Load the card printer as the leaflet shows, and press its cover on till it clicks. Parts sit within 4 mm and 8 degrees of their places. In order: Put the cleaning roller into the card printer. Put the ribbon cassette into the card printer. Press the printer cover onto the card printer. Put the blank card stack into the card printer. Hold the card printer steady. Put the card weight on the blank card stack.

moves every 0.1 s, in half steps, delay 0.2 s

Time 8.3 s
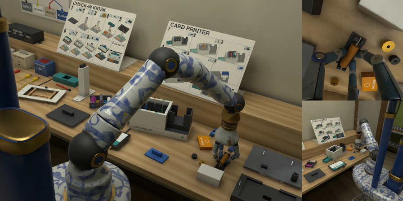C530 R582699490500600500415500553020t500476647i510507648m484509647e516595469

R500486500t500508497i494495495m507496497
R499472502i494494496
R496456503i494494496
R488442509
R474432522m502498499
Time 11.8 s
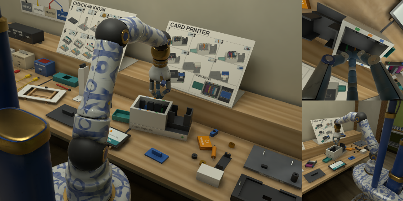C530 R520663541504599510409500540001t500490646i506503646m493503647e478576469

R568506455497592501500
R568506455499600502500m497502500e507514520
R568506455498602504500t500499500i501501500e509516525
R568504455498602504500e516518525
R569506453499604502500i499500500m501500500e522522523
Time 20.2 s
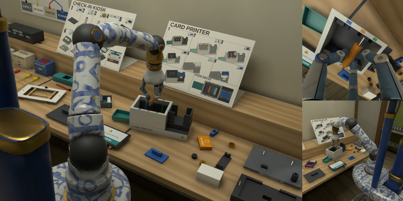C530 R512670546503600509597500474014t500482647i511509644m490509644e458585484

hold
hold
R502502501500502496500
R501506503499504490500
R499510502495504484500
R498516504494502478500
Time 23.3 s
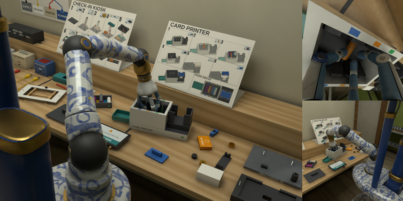C530 R513686547525596493593474473023t500478647i514512645m486512645e447598493

Rt500495501
Rt500495501
R495494502t500495501
R495484502t500495501
R495468502
R492444502e496484486
R491428504t500496500i504501501m496501501e496480482
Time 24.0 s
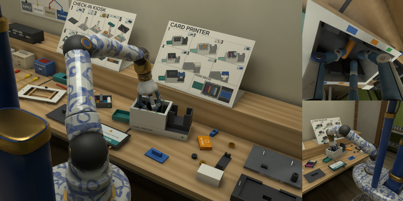C530 R513684547525597493593474473026t500475647i514513644m485512645e447598493

R483432511500496500500t500500499i507501501m494501501e495484484
R468446521499490502500t500502500i507501502m494501502
R455470528499478502500i505500501m496501501
R450488529499466502500t500501500i503500501m497500501
R449496531500450504500
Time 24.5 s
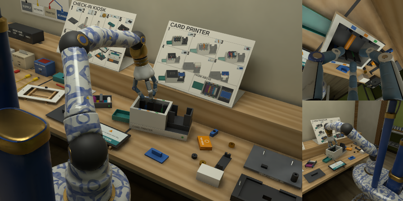C530 R507668550525597495594475478035t500473647i520513646m479513646e446593489

R448498533499434506500
R450500532499420506500i501500500
R449500531498410508500
R450500529496406507500
R450500532496400507500e523486495
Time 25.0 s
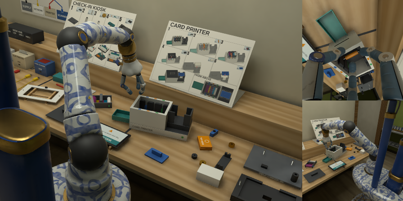C530 R493667559520598507591479535037t500473647i522513646m477513647e446589484

R450502532494402506500e525496505
R450504532493402505500e528504511
R450504532494402503500e529512518
R450504532492402502500e525520525
R450504532493402501500e521526532
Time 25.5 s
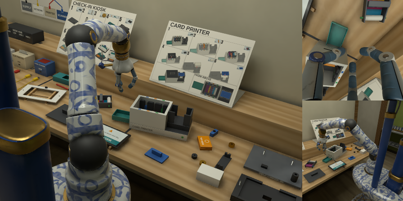C530 R478668568504599514527486595037t500473647i523513646m477513647e452586484

R450506534493400501500e518534535
R450506534492400498500
R450506534493402496500
R449506531496402495500
R449508531496404495500
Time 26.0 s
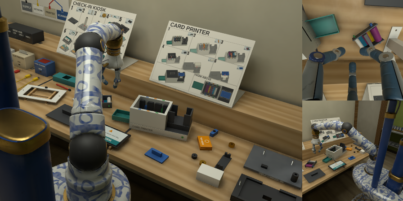C530 R464669577496600506439493579037t500473647i523513646m477513647e457595492

R449516531496410495500
R454528530498420495500
R466540520500434496500
R480550512501450498500
R492548507501468498500
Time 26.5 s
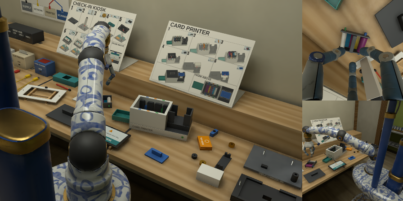C530 R451673585499600500400499509037t500473647i523513646m477513647e457612503

R496538503501480498500
R498520499
hold
hold
hold
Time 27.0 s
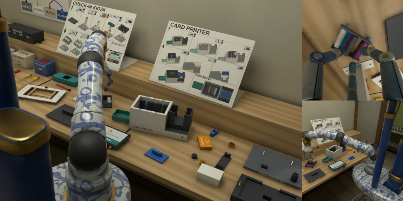C530 R449683586500600500401500486037t500473647i523513646m477513647e456616505

hold
hold
R502500501
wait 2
R500498500
hold
R500500500
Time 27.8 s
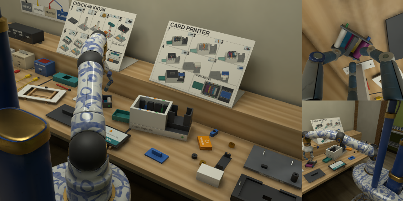C530 R450683586500600500401500486037t500473647i523513646m477513647e456616505

R500510500
R500522500
R500534500
R500540500t500503500i498499500m503499500
R500540500t500506500i496498500m505498500
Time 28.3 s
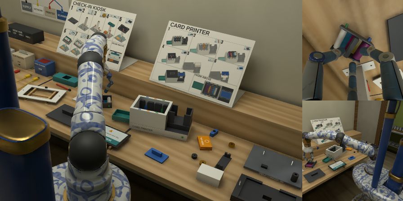C530 R450686586500600500401500486037t500473647i523513646m477513647e456617505

R500532500m505497500
R500522500t500506500i496498500m505497500
R500514500t500505500i496498500m505497500
Rt500505500i496498500m505497500
R500502500t500500499i496498500m505497500
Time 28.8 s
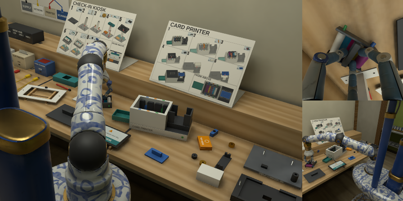C530 R450695586500600500401500486025t500480647i518511646m483510647e455619506

Rt500499499i496497500m500499499
Ri496497500
Ri496497500
Ri496497500m499500500
Ri495497499
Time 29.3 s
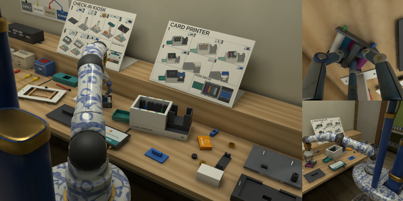C530 R450695586500600500401500486019t500480646i513508647m485509646e455619506

Ri495496499
Rt500505498i494495496m505497497
Rt500513494i486490490m515491491
Rt500521489i478486482m523487484
Rt500522488i479485483m519488486
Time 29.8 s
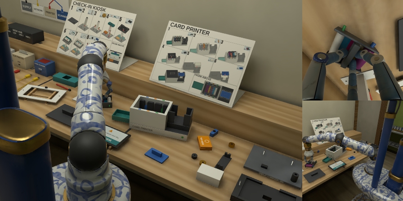C530 R450695586500600500401500486014t500480646i509506646m487508645e455619506

Ri483485486m514489490
Ri484484486m513488491
R500496500
R500488500i485483486m513487490
R500476500
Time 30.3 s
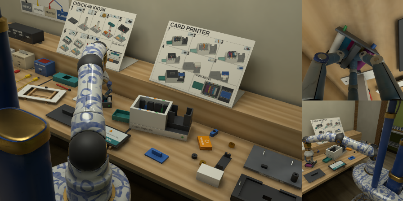C530 R450695586500600500401500486007t500482645i505506644m493506642e455619506

R500458500
R501440498t500520489i485482486m512487490
R502422496
R508408493i486482486m511486490
R535410478500502500500e508448477
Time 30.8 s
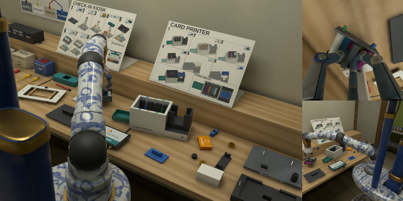C530 R450685586500600500401500486007t500482646i505506644m494506643e456617505

R564418458500506500500
R584434443502510501500t500521489i487482487m510487491
R596450434503514499500
R605464430504518497500
R605472430504520497500
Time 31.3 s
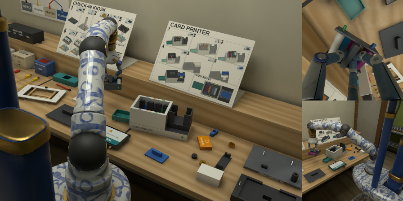C530 R464664577500600502400500492007t500481646i505505644m493505643e460600496

R605482430504520497500t500522488i488481487m509486492
R606490428504520497500
R605496430504520497500
R601498432504520497500e520472459
R584508443502518496500i489481488m508486492
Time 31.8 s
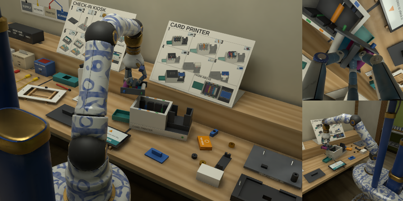C530 R493659558502600507401502510007t500481646i505505644m493505643e469581479

R563520455502516496500
R539526474502512496500
R518524487501508498500i490480488m507486493
R507514495
hold
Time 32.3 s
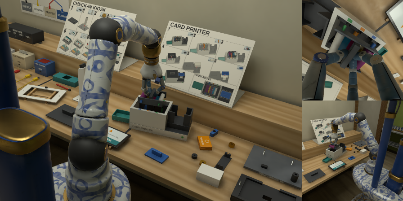C530 R510664546505599509403503524007t500481646i505505644m493505643e473576471

R500500500t500523487m506486493
hold
hold
hold
R498502504504502502500i491481489m505486493
R497508505505502503500
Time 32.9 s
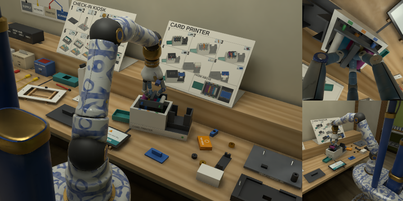C530 R511665546506599509403503525007t500481646i505505644m493505643e473576471

R498516504506500501500m504485493
R499520502504500500500
R499518502
R499516502
R497514496
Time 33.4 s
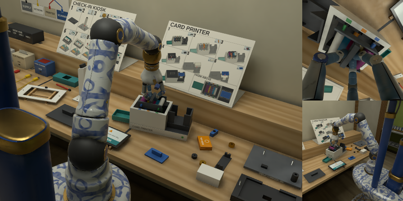C530 R510669547504599513403501526007t500480646i505504644m493504643e474576472

R498514492499500502500
R499518497494500503500
R502526505486500504500
R503532506486500504500
R502532505489500503500t500524486i491482489m504485494
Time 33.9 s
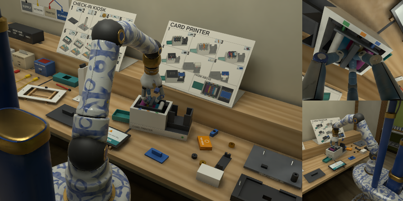C530 R510674546503600509403500526007t500480646i505504644m493504643e474578474

R501526503
R502518501
R501508498
hold
hold
